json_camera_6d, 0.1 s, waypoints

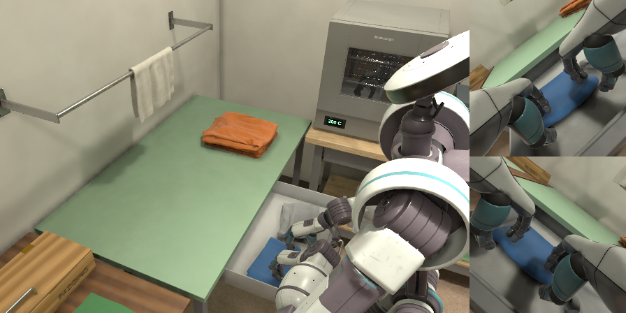R 257 371 1583, -5 81 58, -96 -19 19, 38, tips 21 29 153, 30 87 154, 6 87 154. L 196 447 1475, -3 81 58, 82 36 -46, 37, tips 22 -29 153, 29 -87 154, 6 -87 154. Base. Camera 1938, 1 -82 -57
{"right": {"position": [0.257, 0.371, 1.583], "rotation": [-0.268, 0.548, -0.793, -0.962, -0.192, 0.193], "gripper": 0.038, "thumb": [0.021, 0.029, 0.153], "index": [0.030, 0.087, 0.154], "middle": [0.006, 0.087, 0.154]}, "left": {"position": [0.196, 0.447, 1.475], "rotation": [0.578, -0.460, 0.674, 0.816, 0.355, -0.457], "gripper": 0.037, "thumb": [0.022, -0.029, 0.153], "index": [0.029, -0.087, 0.154], "middle": [0.006, -0.087, 0.154]}, "base": [0.000, 0.000, 0.000]}

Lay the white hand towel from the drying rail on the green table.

{"right": {"position": [0.258, 0.330, 1.555], "rotation": [-0.267, 0.549, -0.792, -0.962, -0.203, 0.184], "gripper": 0.039, "thumb": [0.021, 0.029, 0.153], "index": [0.030, 0.087, 0.154], "middle": [0.006, 0.087, 0.154]}, "left": {"position": [0.197, 0.406, 1.446], "rotation": [0.578, -0.459, 0.675, 0.816, 0.354, -0.457], "gripper": 0.038, "thumb": [0.022, -0.029, 0.153], "index": [0.030, -0.087, 0.154], "middle": [0.006, -0.088, 0.154]}, "base": [0.000, 0.000, 0.001]}
